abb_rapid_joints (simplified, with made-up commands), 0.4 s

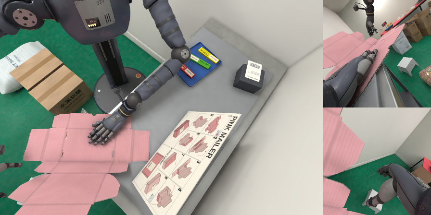R joints 5 81 -14 99 47 -48 66, 529 -542 921, 21 9 -97, 79 -60 12, 90, tips 15 -6 124, 21 99 125, 4 99 125, -12 100 121, -27 98 106. L joints 53 15 -89 86 48 -17 7, 469 -167 803, 14 -41 -90, -28 86 -44, 30, tips 56 -104 74, 27 -144 96, 4 -154 102, -17 -145 98, -41 -125 83. Torso joints 693. Camera 716 -47 1617, -28 21 -94, 44 90 7
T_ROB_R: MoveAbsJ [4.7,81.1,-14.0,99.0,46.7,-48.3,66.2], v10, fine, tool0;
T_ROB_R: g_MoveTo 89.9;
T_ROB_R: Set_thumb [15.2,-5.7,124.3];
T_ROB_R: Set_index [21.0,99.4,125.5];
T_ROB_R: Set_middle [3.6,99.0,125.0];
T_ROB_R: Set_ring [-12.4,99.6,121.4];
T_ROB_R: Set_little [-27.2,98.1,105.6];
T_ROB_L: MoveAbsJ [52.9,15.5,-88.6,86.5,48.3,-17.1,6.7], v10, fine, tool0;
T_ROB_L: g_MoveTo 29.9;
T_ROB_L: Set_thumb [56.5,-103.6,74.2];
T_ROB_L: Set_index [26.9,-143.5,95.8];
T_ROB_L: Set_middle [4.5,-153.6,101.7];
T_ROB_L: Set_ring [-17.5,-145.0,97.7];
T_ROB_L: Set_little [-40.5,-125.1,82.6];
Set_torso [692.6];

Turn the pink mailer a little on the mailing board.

T_ROB_R: MoveAbsJ [13.7,65.7,-21.7,101.3,18.9,-62.5,68.1], v200, fine, tool0;
T_ROB_R: Set_thumb [15.1,-5.2,124.4];
T_ROB_R: Set_index [21.0,98.6,125.2];
T_ROB_R: Set_ring [-12.4,99.5,121.4];
T_ROB_R: Set_little [-27.5,99.9,105.2];
T_ROB_L: MoveAbsJ [54.4,14.2,-90.8,84.8,50.3,-19.4,6.4], v30, fine, tool0;
T_ROB_L: g_MoveTo 14.6;
T_ROB_L: Set_thumb [56.7,-102.7,75.2];
T_ROB_L: Set_index [26.8,-136.8,103.0];
T_ROB_L: Set_middle [6.5,-140.6,113.7];
T_ROB_L: Set_ring [-17.4,-141.0,101.7];
T_ROB_L: Set_little [-40.6,-125.3,82.5];
